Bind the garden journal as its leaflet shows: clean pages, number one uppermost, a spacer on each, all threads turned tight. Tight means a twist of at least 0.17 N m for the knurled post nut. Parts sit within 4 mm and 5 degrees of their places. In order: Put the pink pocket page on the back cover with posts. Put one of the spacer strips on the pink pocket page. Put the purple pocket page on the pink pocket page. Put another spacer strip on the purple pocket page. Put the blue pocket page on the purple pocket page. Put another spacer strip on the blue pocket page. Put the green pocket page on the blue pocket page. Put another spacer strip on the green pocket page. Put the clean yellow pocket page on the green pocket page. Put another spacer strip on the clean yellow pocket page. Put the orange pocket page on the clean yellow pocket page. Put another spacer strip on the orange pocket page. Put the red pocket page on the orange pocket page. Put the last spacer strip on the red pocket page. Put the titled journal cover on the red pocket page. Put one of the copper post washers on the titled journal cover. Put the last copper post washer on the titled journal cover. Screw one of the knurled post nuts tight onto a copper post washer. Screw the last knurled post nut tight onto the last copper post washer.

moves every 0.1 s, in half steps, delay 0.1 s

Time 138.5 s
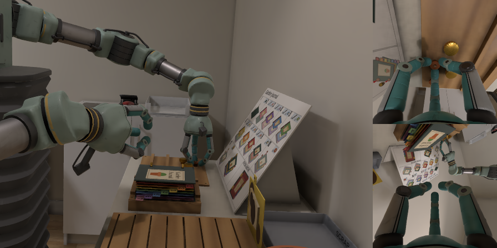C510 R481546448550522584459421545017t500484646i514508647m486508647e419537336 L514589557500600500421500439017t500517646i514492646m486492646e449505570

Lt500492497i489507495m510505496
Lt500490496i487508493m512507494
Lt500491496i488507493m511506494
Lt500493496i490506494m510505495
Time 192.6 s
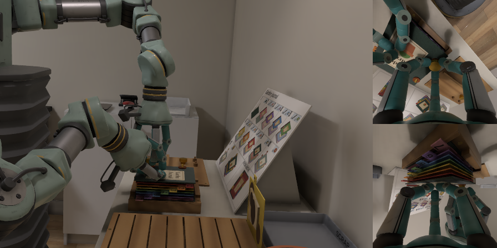C510 R489573473556558560456460580006t500489646i510505647m491505646e439556372 L483572494500600498407501537019t500517645i514491645m484492645e460476551

L498500500500556500500
Li482514488
hold
hold
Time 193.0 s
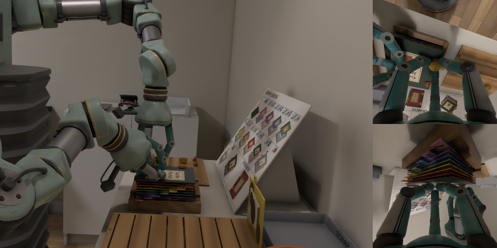C510 R489573473556558560456460580006t500489646i510505647m491505646e439556372 L483572494499600498425500567019t500518645i515491645m485492645e461475550

L498498500t500486493i485512490m518509490
Lt500494498i493505497m508504497
L498496500t500501500i500499500m499500500
L498496500500496500500t500502500i501499500m498499500
L498496500500484500500t500503500i502499500m498499500
L498496500500464500500t500504500i503499500m497498500
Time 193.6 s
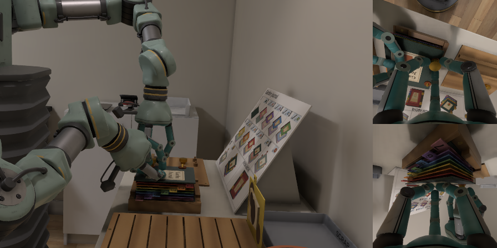C510 R489573473556558560456460580006t500489646i510506647m491505646e439556372 L483571494499600498425500566023t500520646i516490646m482490646e461474550

Ri501499501 L498498500500430500500i503499500
L498498500500398500500i503499500
L498498500500376500500t500502500i503498500m498499500
L498498500500368500500i503498501m498498501
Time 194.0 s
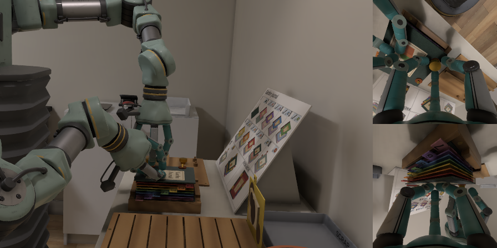C510 R489573473556558560456460580005t500489647i509505647m491505646e439556372 L483571494500600498404500528030t500523646i519489646m480489646e460476551

Ri502500500 L498498500500366500500t500502501
L498498500500366500500i502499501
L498498500500368500500
L498498500500368498500m499500500
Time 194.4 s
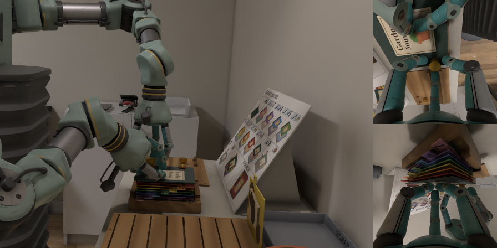C510 R489573473556558560456460580005t500489646i510505647m491505646e439556372 L483571494501600498413500451035t500526647i522487646m478487647e460479553

L496498500500366500500
L498498500500366500500
L498498500500366500500
L498498500502366500500
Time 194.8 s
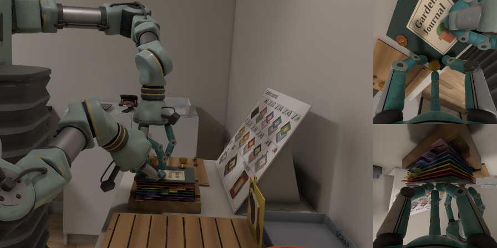C510 R489573473556558560456460580006t500489646i510505647m491505646e439556372 L483571494502600500474500403035t500526647i522487647m477487647e460484554

L498498500500366500500
L498498500500366500500
L498498500500366500500
L498498500502368500500
